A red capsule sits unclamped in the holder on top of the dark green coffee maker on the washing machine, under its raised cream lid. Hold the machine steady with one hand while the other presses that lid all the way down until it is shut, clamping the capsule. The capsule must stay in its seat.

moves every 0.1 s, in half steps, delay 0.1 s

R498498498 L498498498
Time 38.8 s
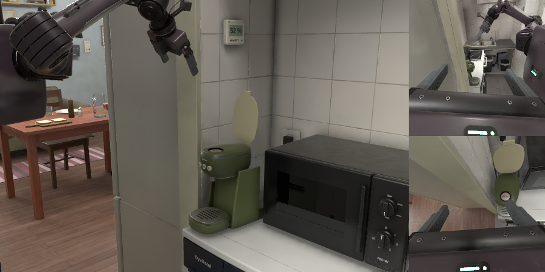C514 R484520542525575561573526437110e421501448 L376499626577512437436516425110e266536638

R498500498 L498502498
R498506498e502508500 L498508498e500508500
R498514498e502516500 L496514498e500516500
R498522498e502524500 L496520498e502524502
R498528498e502530500 L498528498e502530502
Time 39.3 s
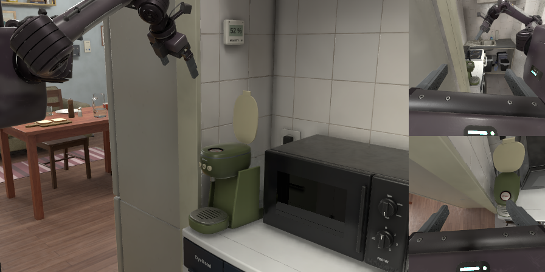C514 R484523542525575561573527437110e421503448 L376502627577512437436516425110e266538638

R498536498e502538500 L498536498e502538502
R498540498e502542500 L498542498e500542500
R496548498e500544500 L498548498e498544498
R496550498e498546498 L498550496e498544496
R498544498e500542500 L496544496e500542498
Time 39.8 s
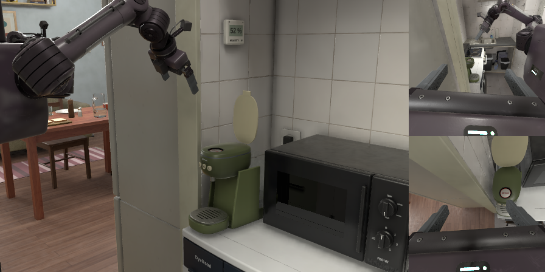C514 R484535542525575561573526437110e421514448 L376514627577512437436516425110e266549638

R498538498e502538500 L496538498e500538500
R498538498e502538502 L498538498e500538502
R498540498e502540502 L498540498e502542502
R498540498e502542502 L498540498e502542502
R498544498e502544500 L498544498e500544500
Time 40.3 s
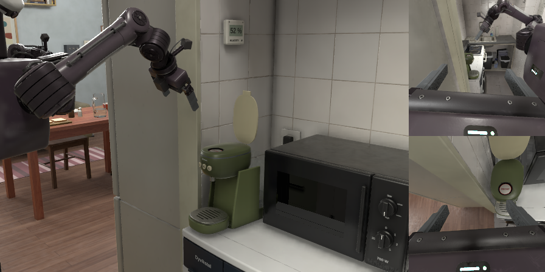C514 R484547542525575561573526437110e421525448 L376525626577512437436516425110e266560637

R496542498e502542500 L496542498e500544500
R496540498e502542500 L496542498e500542500
R498538498e502540502 L498540498e502540502
R498540500e502542502 L498542498e502542502
R498542500e502544500 L498542498e502544500
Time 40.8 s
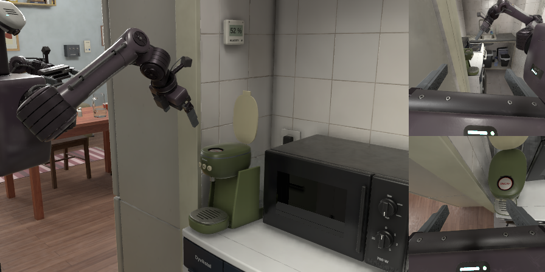C514 R484558542525575561573526437110e421537448 L376537626577512437436516425110e266572637

R498542498e502542500 L498540498e500542500
R498542498e502542500 L498542498e500540500
R498538498e502540500 L498540498e500540500
R498538498e502540500 L498540498e500542500
R498542498e500542500 L498542498e500542500
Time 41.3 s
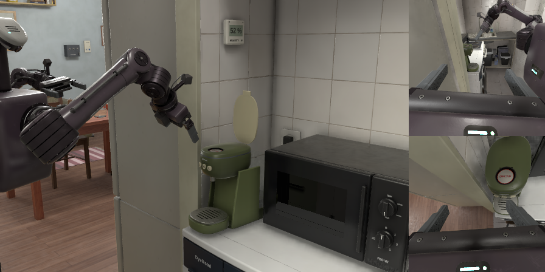C514 R484570542525575561573526437110e421549448 L376549626577512437436516425110e266584637

R498540498e502542500 L498540498e502542502
R498538498e502542502 L496538498e502542502
R498542498e502542500 L496542498e502544500
R498538498e502538500 L498538498e502540500
R498536498e502536500 L500536498e500536502
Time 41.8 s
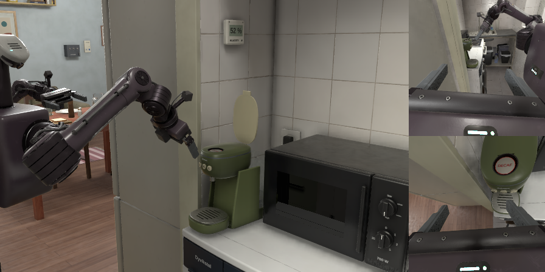C514 R484582542525575561573527437110e421561448 L376561626577512438436516424110e266596637

R498538498e502540502 L498538498e500538502
R498542500e502542500 L496542498e500542500
R498540500e502540500 L498540498e500542500
R498538498e502540500 L498540498e502542502
R498540498e502542500 L498542498e502542502
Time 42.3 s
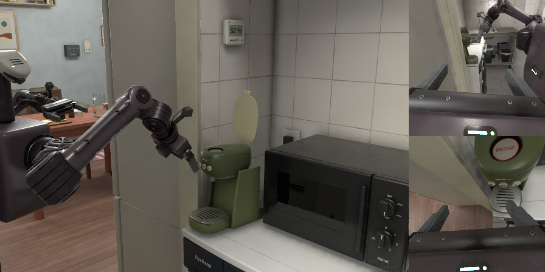C514 R484593542525575561573526437110e421572448 L376572626577512437436516425110e266607637

R498538498e502540502 L498538498e502540502
R498532498e504538502 L498532498e504538504
R498522498e504530502 L498522498e505532506
R498516498e504520502 L498516498e502520504
R498508498 L498510500e502512500
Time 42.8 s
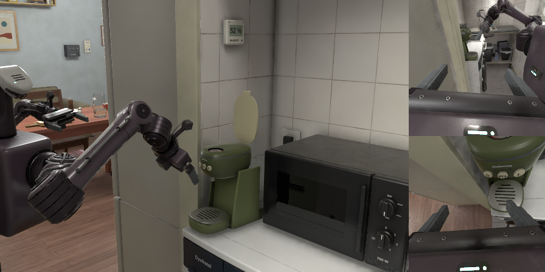C514 R484602542525575561573526437110e421582448 L376581626577512437436516425110e266617638

Le500502500
L498500498
hold
hold
hold
R509512489500500502460 L513510488502500502464
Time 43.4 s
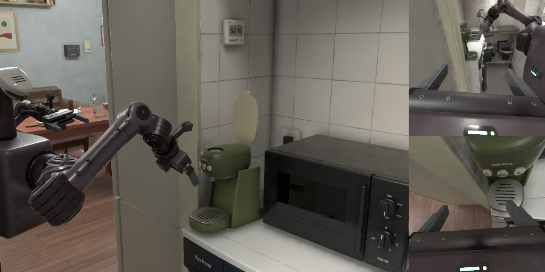C514 R484602542525575561573526437110e421584448 L376581626577512437436516425110e266618638

R520524478498500502460 L530520477504500504500
R534536466496500504460 L548530462505498506500
R543548457497500506500 L561540455507498505500
R553554450495500509460 L569546450507498507500
R556556443493500509460 L573548448507496509500
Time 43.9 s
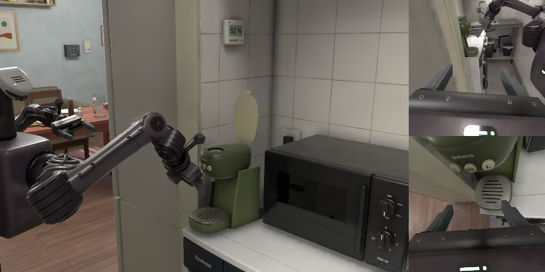C514 R492612534522577559572528437084e420583448 L388589618577518439436517425084e273620641

R558554441493502507460 L574548445507496509500
R560550441491504505460 L574550445509498509500
R562544441488508501460 L575550447509498509500
R560538447485512494466 L575550449507496509500
R543534473484514484500 L573550448505496509500
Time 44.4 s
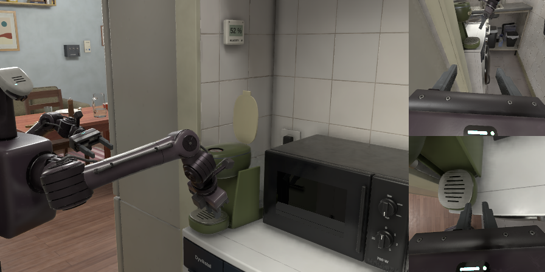C514 R510626518520583551568526431012e426577451 L410603603576529442436516425074e291622646

R525534503485514476500 L573548448505496509500
R511540525489510473500e493528489 L573548448505496509500
R504546534493506475500 L573548448505496511500e587508488
R498540534496502482500 L574550445503494512500
R491530529499500490500 L574548445501492510500
